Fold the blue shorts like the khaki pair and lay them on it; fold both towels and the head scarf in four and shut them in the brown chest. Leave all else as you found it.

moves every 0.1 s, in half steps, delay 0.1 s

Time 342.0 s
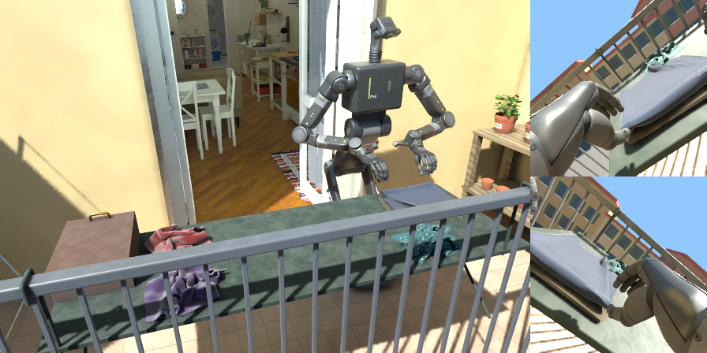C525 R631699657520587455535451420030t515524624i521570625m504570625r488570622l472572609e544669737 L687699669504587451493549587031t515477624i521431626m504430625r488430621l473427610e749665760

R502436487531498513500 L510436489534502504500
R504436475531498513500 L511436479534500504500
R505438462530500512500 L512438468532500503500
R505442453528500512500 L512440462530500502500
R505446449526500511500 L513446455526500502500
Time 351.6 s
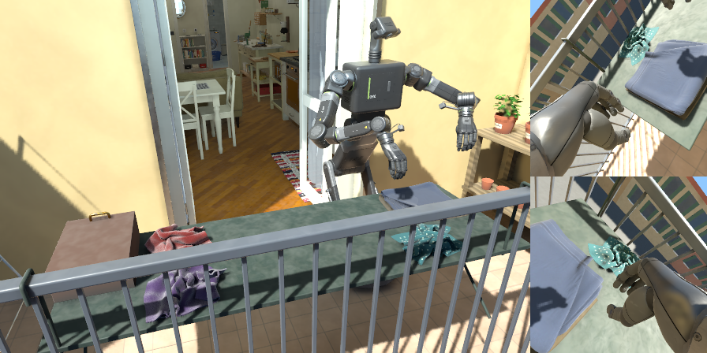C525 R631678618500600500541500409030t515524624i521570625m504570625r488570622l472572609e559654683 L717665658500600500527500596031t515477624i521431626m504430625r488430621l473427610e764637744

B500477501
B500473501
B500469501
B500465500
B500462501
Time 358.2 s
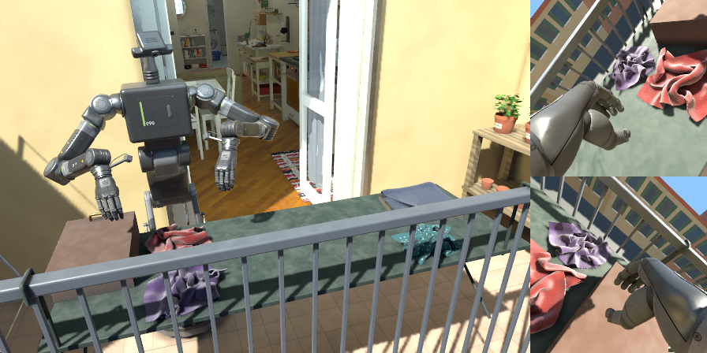C525 R355671554517598488537482409044t515518624i521576625m504577625r488577622l472579609e271654622 L451665584500600500524500597031t515477624i521431626m504430625r488430621l473427610e496637673

R436492557479506474500
R438498552477502475500
R440502548476498477500e423450618
R444504546475496479500e442458621
R445504544475496479500e465474628
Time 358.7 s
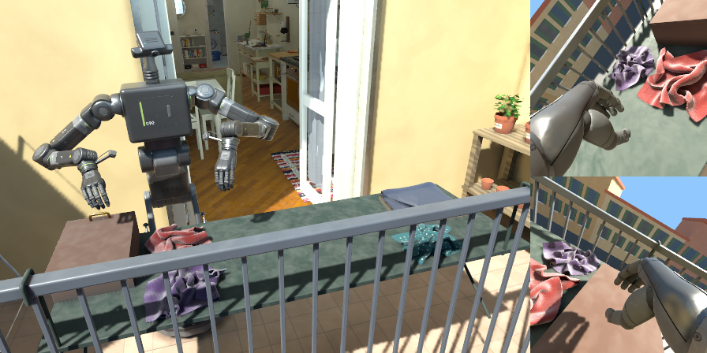C525 R340669567536588469528458414044t515517624i521577625m504577625r488577622l472579609e250645651 L451665584500600500524500597031t515477624i521431626m504430625r488430621l473427610e496637673

R446506542473498478500e489494635
R446506542473498478500e506498632
R445508544475498479500e517500627
R444508546475498479500
R446522549474496480500
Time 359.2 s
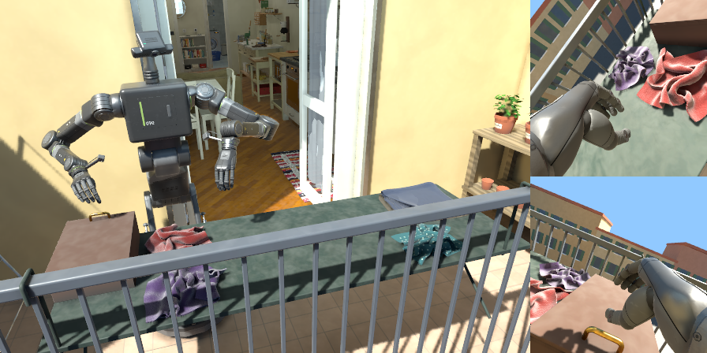C525 R327669577552571452520435427044t515517624i521577625m504577625r488577622l472579609e251643682 L451665584500600500524500597031t515477624i521431626m504430625r488430621l473427610e496637673

R450536551475494483500
R460542545479492488500e530508557
R473536531485494490500e523512534
R488524516e513508515
Re503502504
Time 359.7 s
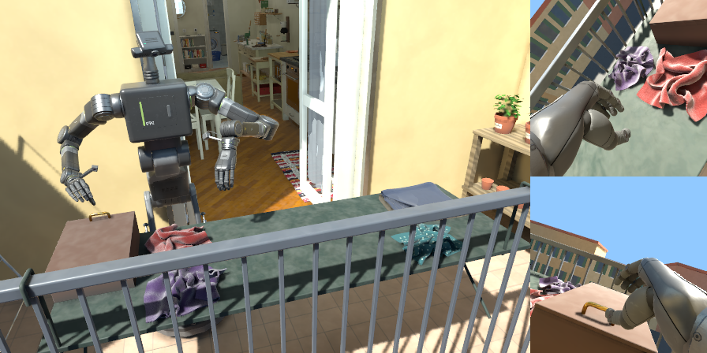C525 R317677587562554443514421440044t515517624i521577625m504577625r488577622l472579609e257645695 L451665585500600500524500597031t515477624i521431626m504430625r488430621l473427610e496637673

hold
hold
hold
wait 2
R502500496
hold
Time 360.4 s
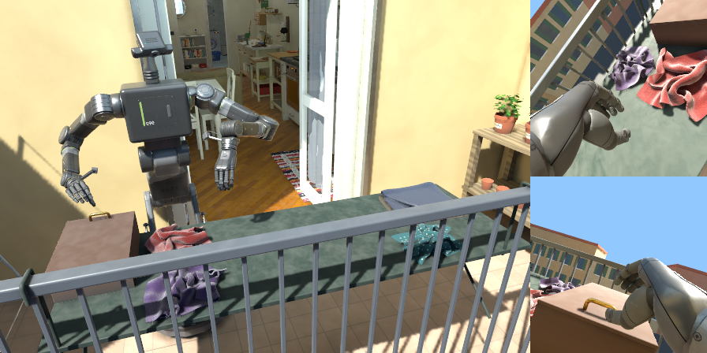C525 R317677587562554443514421440044t515517624i521577625m504577625r488577622l472579609e257645695 L451665585500600500524500597031t515477624i521431626m504430625r488430621l473427610e496637673

hold
hold
R504502496502500501500t500503500i500497500m500498500r500497500l500498500
R507504490504500502500t500505500i500495500m500496500r500495500l500496500
R512508486506500501500t500505500m500496500r500495500l500496500
R515512483510500503500t500504500i500495500m500496500r500494500l500496500
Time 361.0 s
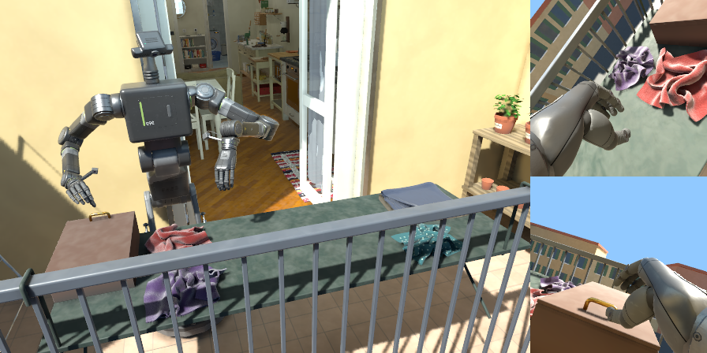C525 R318678586562556445515423439036t515521624i521572625m504573625r488573622l472576609e257646693 L451665585500600500524500597031t515477624i521431626m504430625r488430621l473427610e496637673

R515512483510500503500t500504500i500495500m500496500r500495500l500495500
R515512483510500503500m500496500
R513510487508500502500i500498500m499500500l500497500
R511508487505500503500t501512497i499493498m500497499
R505504494504500502500t500502500i500498500m500500501
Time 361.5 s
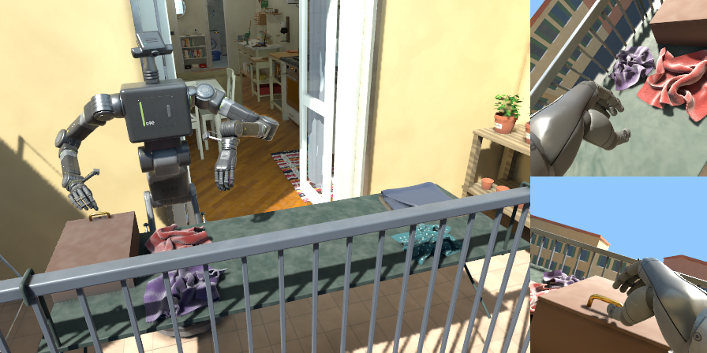C525 R321681582561561449516427433026t515527624i521567625m504570625r488568622l472571609e255647688 L451665584500600500524500597031t515477624i521431626m504430625r488430621l473427610e496637673

Rt501510498i500495499m500497500
Rt499495502i500504501m500500501
R501498498m500499500
hold
R504500497t500497500
R505504494
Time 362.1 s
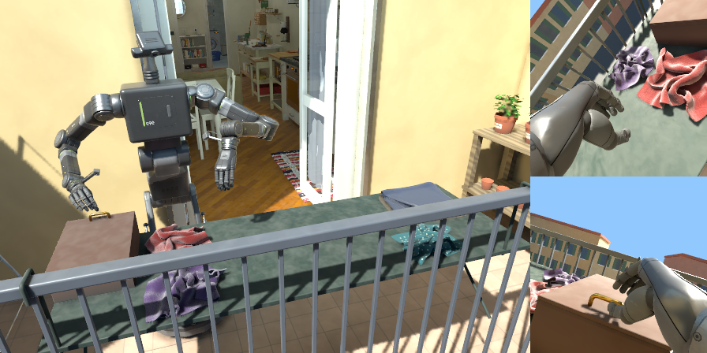C525 R321682582561561449516428433026t515527625i521567625m504568625r488568622l472571609e255647687 L451665585500600500524500597031t515477624i521431626m504430625r488430621l473427610e496637673

R506506492
R507506490
R508506493
R511506492502498501500
R508506493
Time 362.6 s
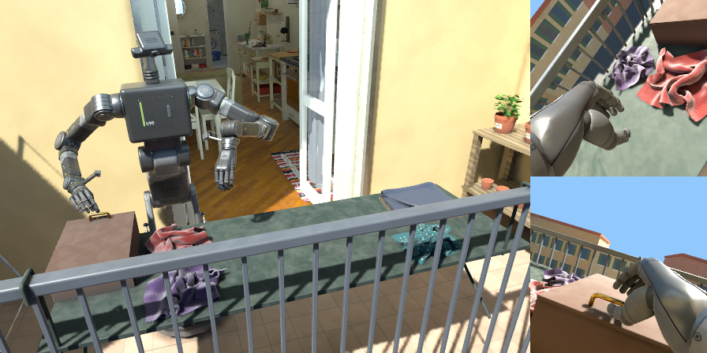C525 R323683581561561449516428433027t515526624i521568625m504568625r488568622l472571609e256649685 L451665584500600500524500597031t515477624i521431626m504430625r488430621l473427610e496637673

R508506493
R508506493
R509506491
R507506490
R509506491
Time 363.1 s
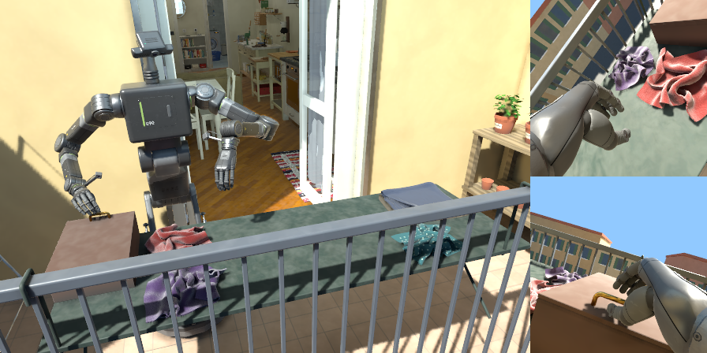C525 R325685579561562450517428432027t515526624i521568625m504568625r488568622l472571609e257651683 L451665585500600500524500597031t515477624i521431626m504430625r488430621l473427610e496637673

R508504493502500501500
R508506493
R506506492
R509506491
hold
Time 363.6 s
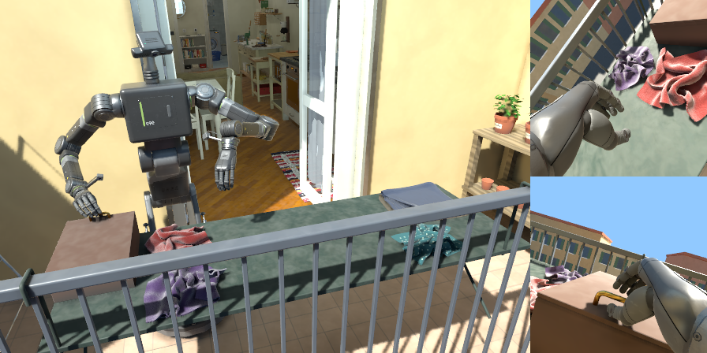C525 R327687577561562451518429432027t515526624i521568625m504568625r488568622l472571609e257653681 L451665584500600500524500597031t515477624i521431626m504430625r488430621l473427610e496637673

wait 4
R500500500
hold
hold
Rt500501500i500499500m500498500r500498500l500498500
Rt500504500i500495500m500495500r500494500l500495500
R501500498501502498500m500495500l500495500
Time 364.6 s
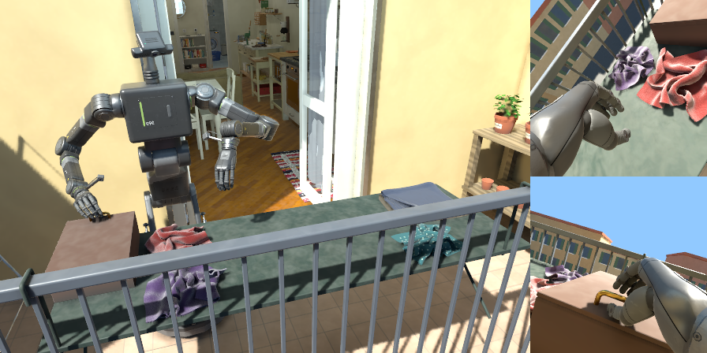C525 R327687577561562451518429432024t515527624i521566625m504566625r488566622l472569609e258653681 L451665584500600500524500597031t515477624i521431626m504430625r488430621l473427610e496637673

Rt500504500i500495500m500495500r500494500l501494500
Rt500504500i500495500m500495500r500494500l501494500
Ri500495500m500495500r500494500l500494500
Rt500504500i500495500m500495500r500494500l500494500
Rt500504500i500495500m500495500r500494500l500494500
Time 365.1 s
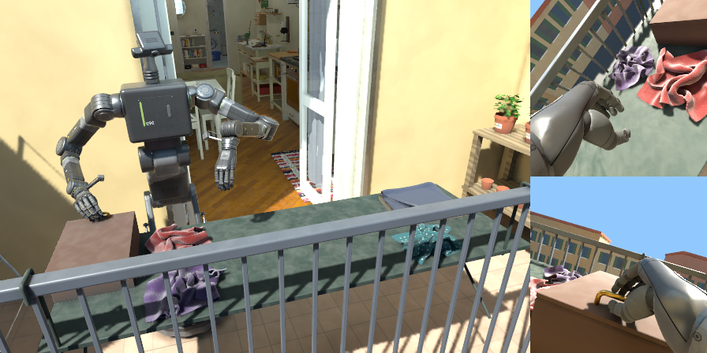C525 R327687577561562450516429431010t515533624i521558625m504558625r488557622l472559609e258654681 L451665584500600500524500597031t515477624i521431626m504430625r488430621l473427610e496637673

Rt500504500i500495500m500495500r500494500l500494500
Rt499500500i500494500m500495500l500495500
Rt500501500i500498500m500499500r500497499l500496500
Rt501511496i500495497m500499498
Rt502517494i499493496m500498498
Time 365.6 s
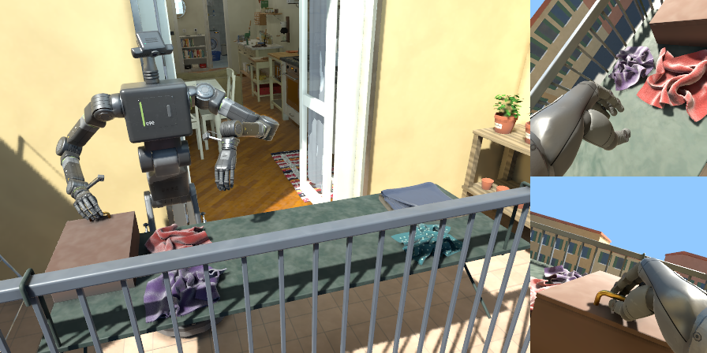C525 R327687577561562450516429431004t515535624i521554626m504553625r488550621l472552610e258654681 L451665584500600500524500597031t515477624i521431626m504430625r488430621l473427610e496637673

Rt501513495i500494497
Rt501512497i499492498r500499500l500499500
Rt501510497i500491497m500499500
Rt501511497
Rt501512496i499490496m500498500r500499500l500499500
Rt501514495i499489496
Rt501517494i499488495m500498499
R501496498
Rt502518493i499486494m500498499r500499500l501499500
Rt502520491i498484493m501498499
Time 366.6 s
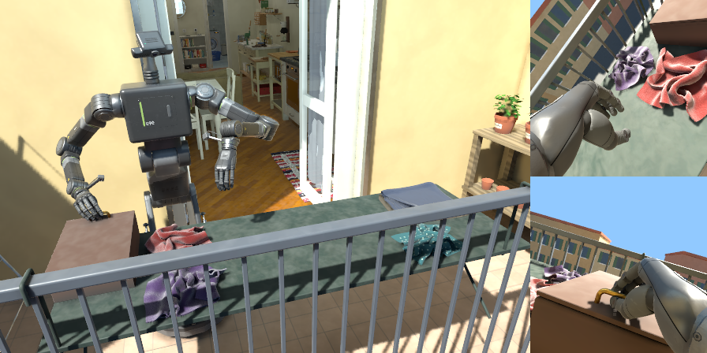C525 R327687577561562450516429431000t516540623i521554626m504548623r488548621l472550610e258654681 L451665584500600500524500597031t515477624i521431626m504430625r488430621l473427610e496637673

R501494498502500501500t503524489i498483492m501497498
R502484496505500503500m500497499
R501470494510500503500t502522490i500482492
R502458492513500504500
R503452490515498505500t502521491
